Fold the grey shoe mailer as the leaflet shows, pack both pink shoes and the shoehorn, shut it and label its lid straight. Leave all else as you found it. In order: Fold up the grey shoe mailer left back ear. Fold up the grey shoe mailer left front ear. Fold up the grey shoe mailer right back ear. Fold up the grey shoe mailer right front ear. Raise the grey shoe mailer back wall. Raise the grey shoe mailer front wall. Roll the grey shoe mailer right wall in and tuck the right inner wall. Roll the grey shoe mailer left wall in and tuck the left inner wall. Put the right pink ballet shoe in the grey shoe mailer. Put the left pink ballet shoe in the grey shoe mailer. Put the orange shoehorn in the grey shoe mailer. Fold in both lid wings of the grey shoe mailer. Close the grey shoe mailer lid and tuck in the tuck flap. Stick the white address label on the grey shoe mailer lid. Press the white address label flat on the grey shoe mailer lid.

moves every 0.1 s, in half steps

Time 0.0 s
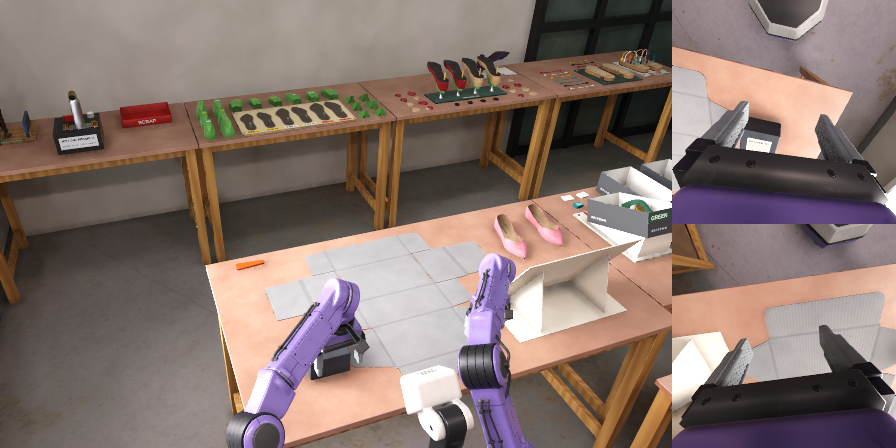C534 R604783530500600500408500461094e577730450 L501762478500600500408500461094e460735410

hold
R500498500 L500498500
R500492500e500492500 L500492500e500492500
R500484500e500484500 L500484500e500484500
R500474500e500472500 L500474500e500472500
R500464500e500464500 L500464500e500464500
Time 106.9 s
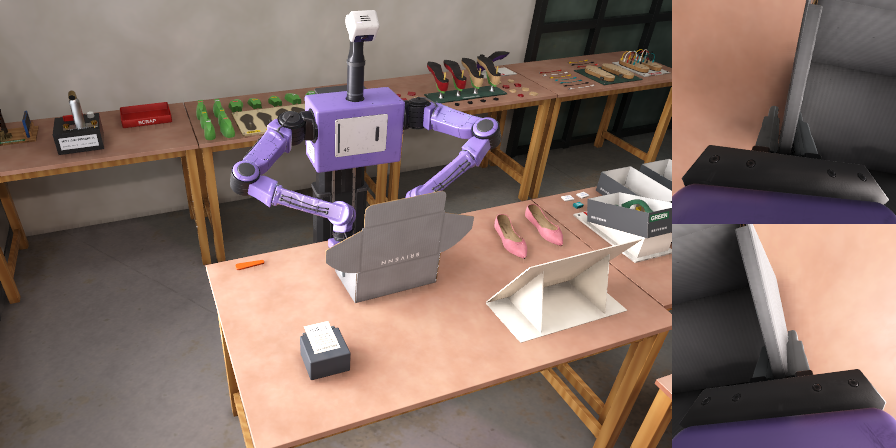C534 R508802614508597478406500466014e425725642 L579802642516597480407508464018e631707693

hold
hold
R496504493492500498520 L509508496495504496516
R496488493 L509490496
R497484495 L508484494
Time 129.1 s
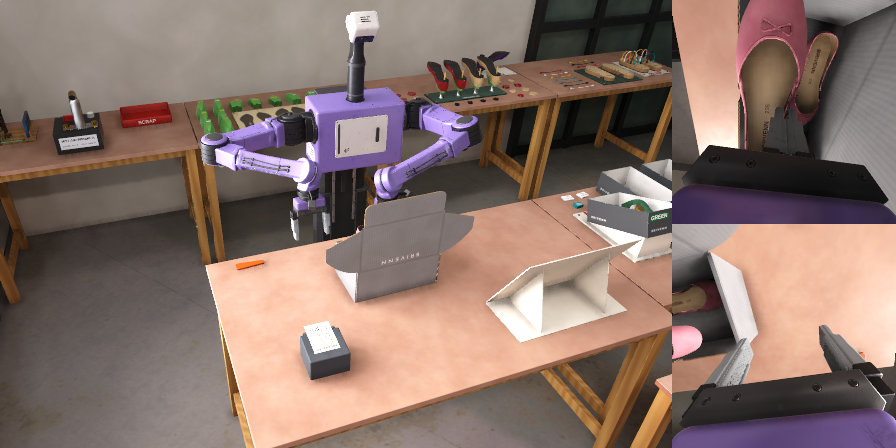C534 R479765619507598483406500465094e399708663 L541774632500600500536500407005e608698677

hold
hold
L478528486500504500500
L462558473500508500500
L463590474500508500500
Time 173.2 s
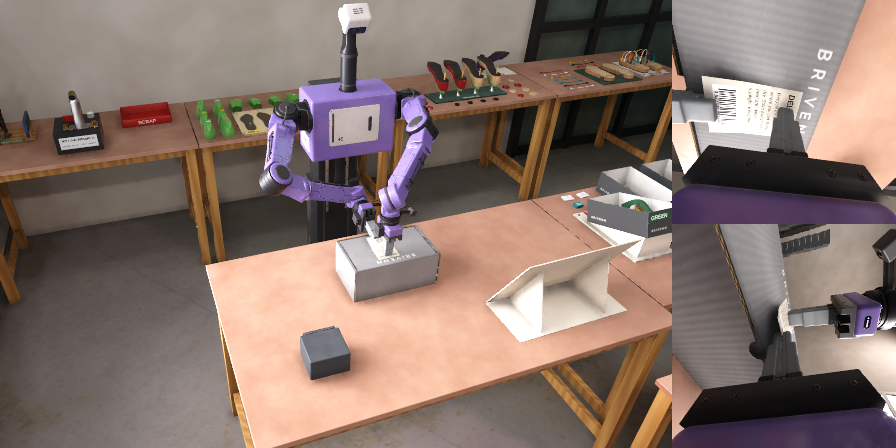C534 R535780637533521408507402481000e448733656 L542783617499600500534501406000e573704692

hold
hold
R499498503500500500510
R500496500500500500515
R499494503
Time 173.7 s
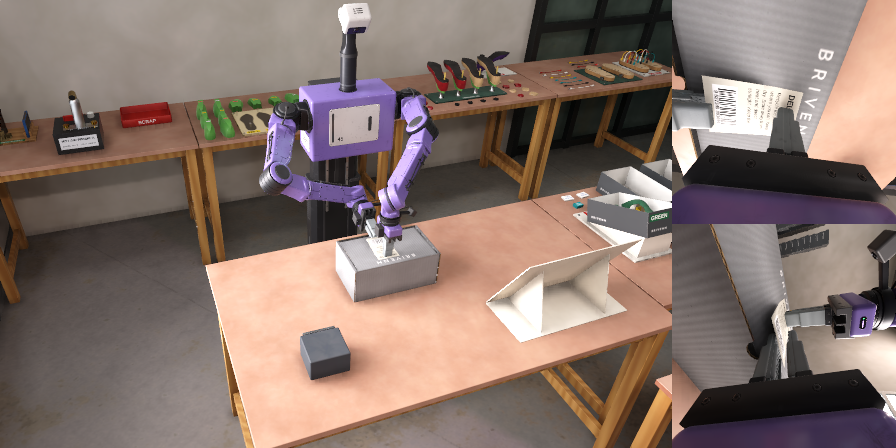C534 R535779637533520408507402481015e448733656 L542783617500600500534500406000e574704692

R499494506
R490488521
R481482537 L499504503
R473478552e490496500 L498494508
R467476554501500502500 L495482521
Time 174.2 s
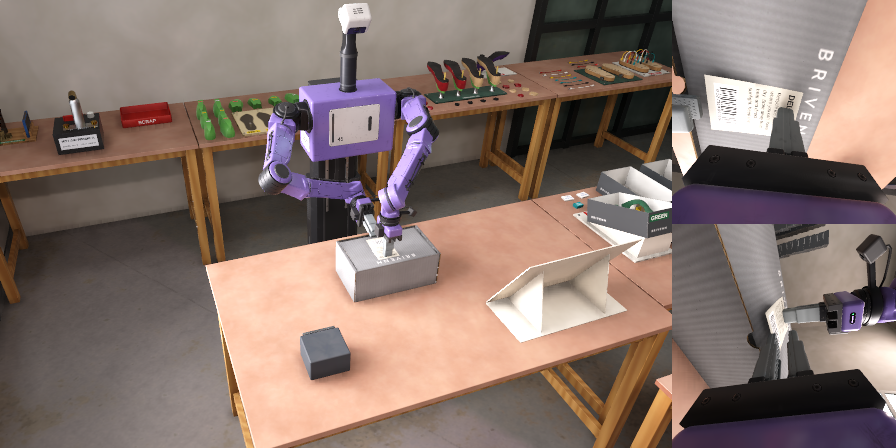C534 R533777642533521408507402481015e448732656 L542783618500600500534500406000e574704692

R445476525509500503500 L484482547
R420476492517500508500 L477488569
R399476462526500509500 L478508563
R390476449528500510500e342440537 L485522539
R396476435530500509500 L493524514
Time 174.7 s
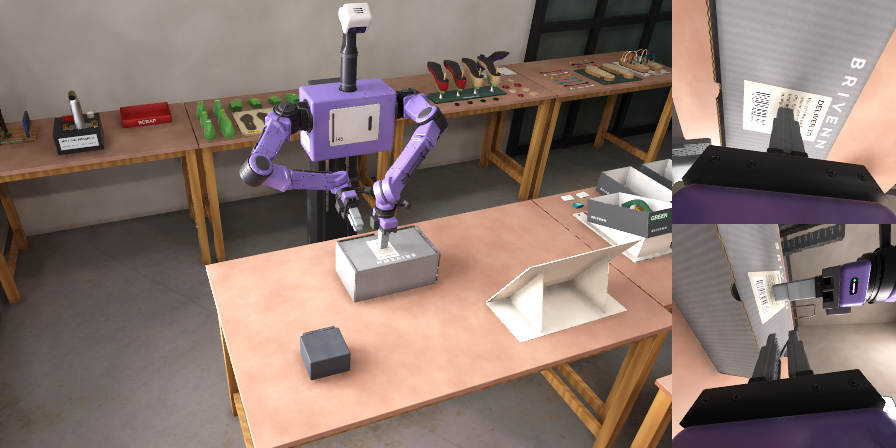C534 R517772641532533411512406469015e429724657 L539782628500600500534500406000e581697693

R402476426528500510500 L499516503
R395474438528500510500
R387476458528502510500 L501504502
R412484480 L498494508
R448490491512500504500 L493482519
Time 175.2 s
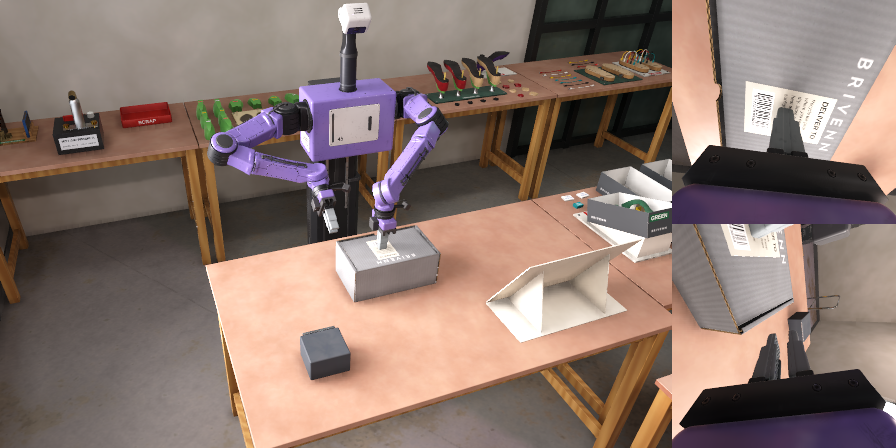C534 R496767631528551419518414452015e401713674 L539783628500600500534500406000e582697693

L486480543e517462510
R497498499 L481488561
L483510557
L489524534
L495524513
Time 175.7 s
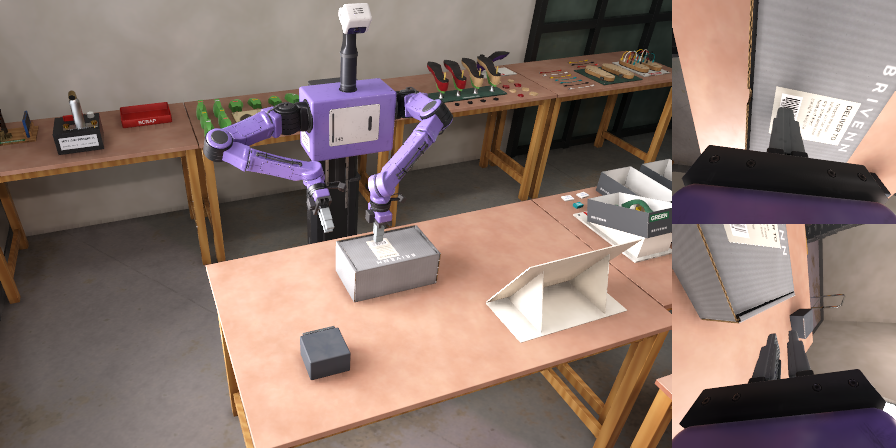C534 R494767630528553420519415450015e398712676 L536782637500600500534500406000e585692695

hold
L500508500
hold
hold
hold
R501500497500500500520 L500478500
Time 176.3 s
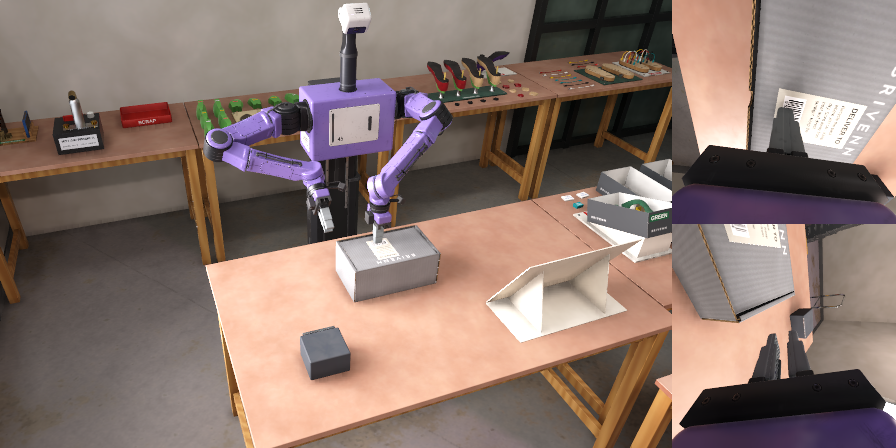C534 R494767631528553420519415450015e398712676 L535783637500600500534500406000e585692695

R501500497500500500540 L507450500500500500516
R500500500500500500540 L540430502
L579428507500500500531
L610434510
L625438510503500501516
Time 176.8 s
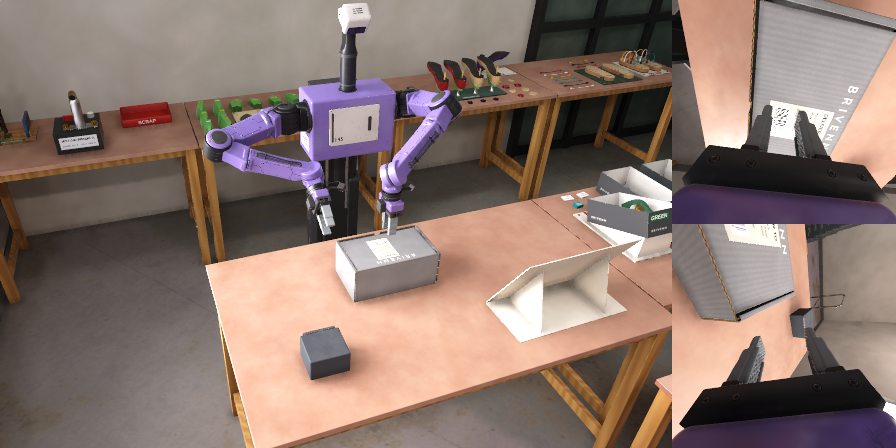C534 R494767630528553420519415450057e398712676 L547771638500600500534500406046e593685699

R502500499 L629438509
L629438509502500499517
L628438510
L622442509
L589458507500500500500
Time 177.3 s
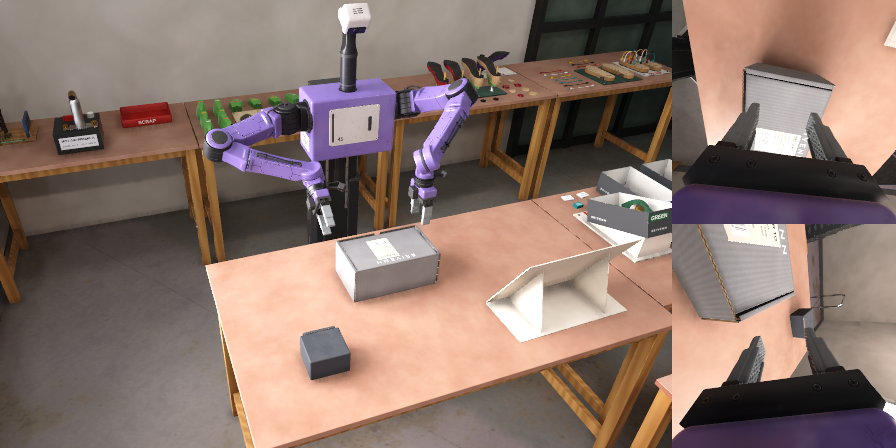C534 R494767630528553420519415450057e398712677 L572759640500600500534500406066e608678710

L551476504
hold
hold
hold
hold
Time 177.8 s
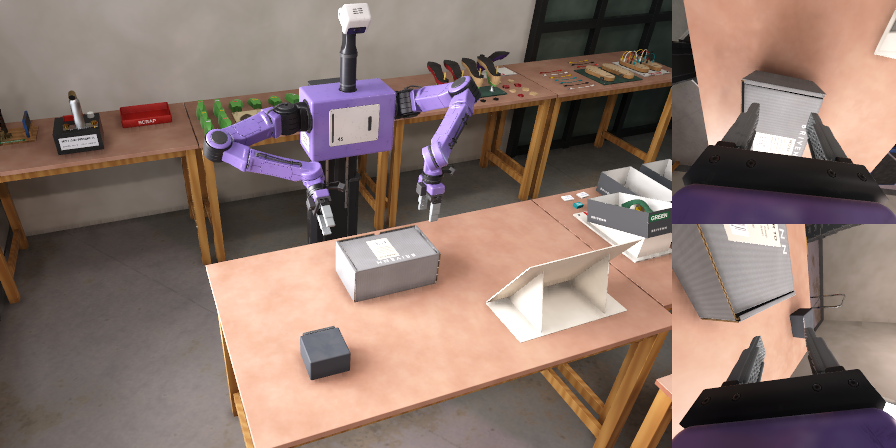C534 R494767630528553420519415450057e398712676 L576757640499600500534500406066e611677713

hold
hold
hold
hold
hold
hold
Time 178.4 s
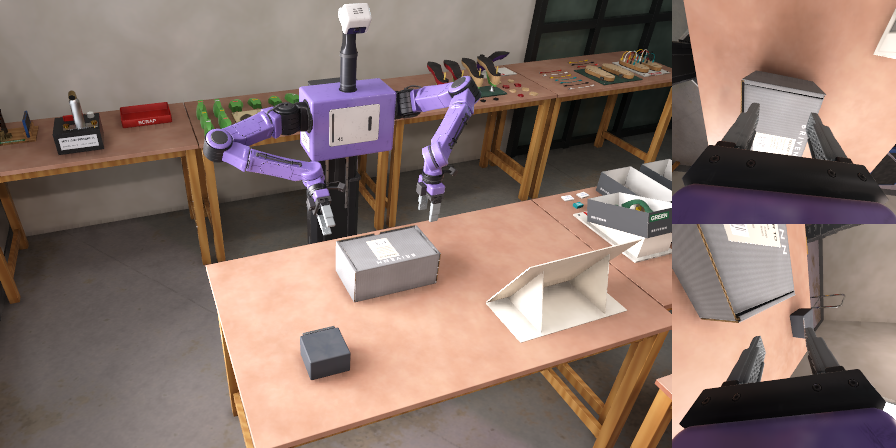C534 R494767630528553420519415450057e398712676 L577757640500600500534500406066e611677713

hold
hold
hold
hold
hold
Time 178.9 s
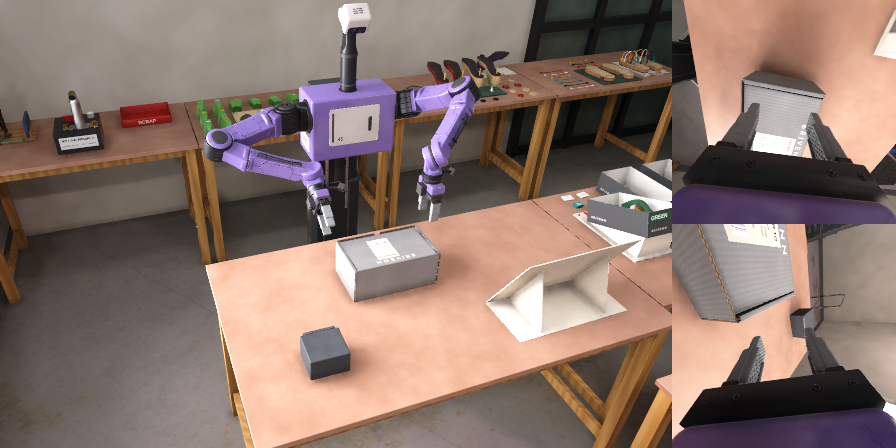C534 R494767630528553420519415450057e398712676 L577757640500600500534500406066e611677713

done
